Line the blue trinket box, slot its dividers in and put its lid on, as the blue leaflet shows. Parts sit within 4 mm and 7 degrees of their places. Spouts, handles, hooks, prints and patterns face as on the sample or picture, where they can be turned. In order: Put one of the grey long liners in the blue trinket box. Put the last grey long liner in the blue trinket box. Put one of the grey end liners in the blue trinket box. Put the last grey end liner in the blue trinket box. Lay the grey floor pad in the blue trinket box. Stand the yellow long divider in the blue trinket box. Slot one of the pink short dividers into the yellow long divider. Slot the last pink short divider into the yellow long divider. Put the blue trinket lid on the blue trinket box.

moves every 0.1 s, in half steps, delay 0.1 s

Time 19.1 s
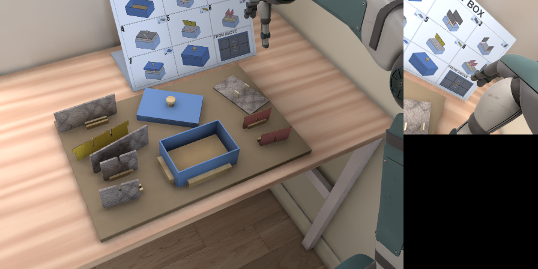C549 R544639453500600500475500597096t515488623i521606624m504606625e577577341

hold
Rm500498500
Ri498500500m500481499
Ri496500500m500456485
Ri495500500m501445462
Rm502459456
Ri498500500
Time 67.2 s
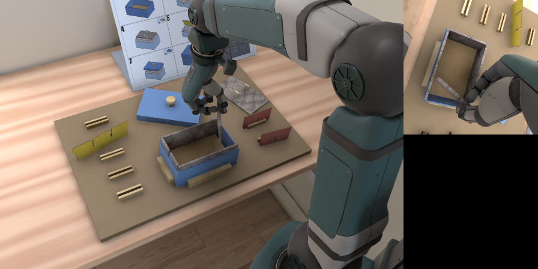C549 R521657402560580504420560495000t518538623i519551607m506544568e554567332

R498506501500498500500
R496512502499496498500
R498520501499496498500
R498528501500496500500
R500534500
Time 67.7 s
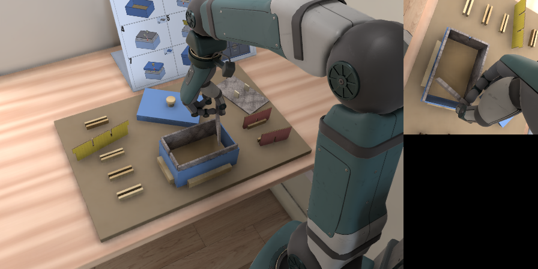C549 R520661402560580505421560492000t518538623i519551607m506544568e552568334

R500538500500496500500
R505532502500484500500
R507522501500472500500
R512514501500462500500
R514512502500456500500
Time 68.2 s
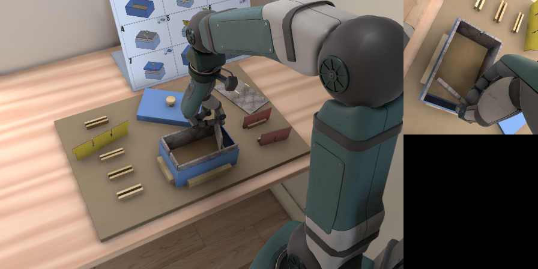C549 R521669403559580514423560480000t518538623i519551607m506544568e551568336

R514512502500462500500
R510510502500472500500
R508512503500484500500
R508512503
R508512503
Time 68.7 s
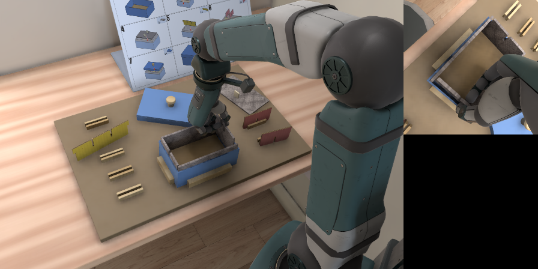C549 R524672404553580529431560460000t518538623i519551607m506544568e552568336

R505512502
R503512503
R503508501
hold
R500502500
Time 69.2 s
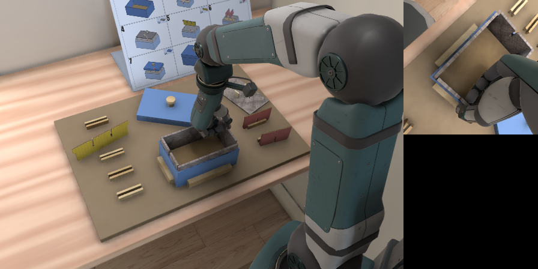C549 R526675404553580529431560460000t518538623i519551607m506544568e551569337

hold
hold
Rt500497501
hold
hold
Rt500498500
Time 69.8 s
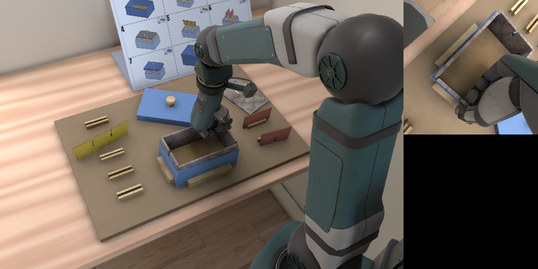C549 R525675405553580529431560460000t518536624i519550607m506544568e551569338

hold
hold
Rt501499500
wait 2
R500496500t501500500
R498490501t501500500
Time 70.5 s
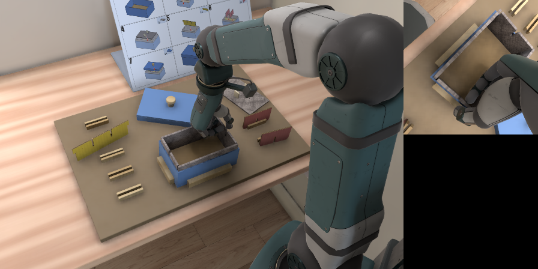C549 R525675405553580529431560460000t519534624i519550607m506543568e551569337

R501476506500502500500
R505466520500504500500
R515468548500508500500
R523480575500514500500
R530498594500516500500
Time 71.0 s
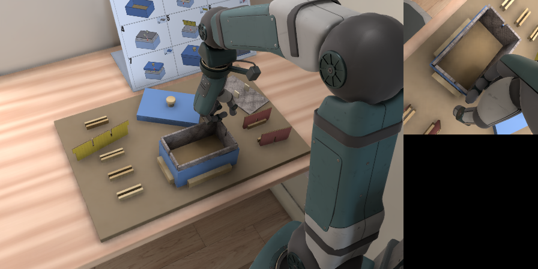C549 R528668414554580526428560465000t520534624i519550607m506543568e551570341

R534514603500518500500
R534530603503518501500
R533540601503518501500
R531544596503518501500
R528542591502516499500
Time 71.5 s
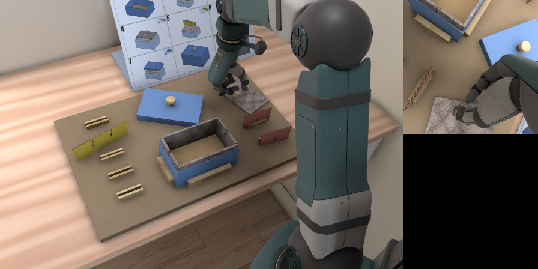C549 R537675439558580517424560476000t520534624i519550607m506543568e549577360

R523532569500510500500
R515522544503506501500
R506510519503504501500
R501502506
hold
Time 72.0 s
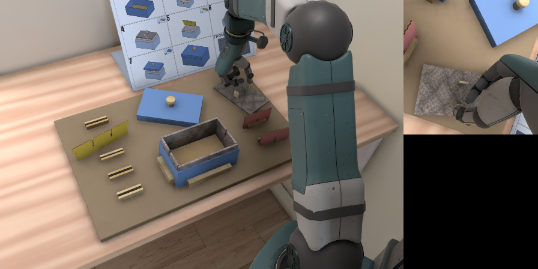C549 R541681452559580513422560483000t520534624i519550607m506543568e549587374

hold
Rt497487501i501494500m499497496
Rt495484500i501491500
Rt496487500i501491500
Ri500491499
Ri499494501
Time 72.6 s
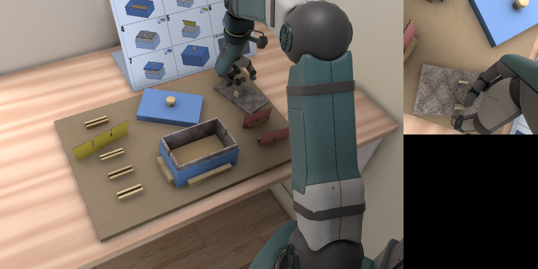C549 R541681452559580513422560483006t515520624i520541608m505541564e549587374

Ri500497502
Ri500501504
Ri500503505
Ri500504505
Ri500503504
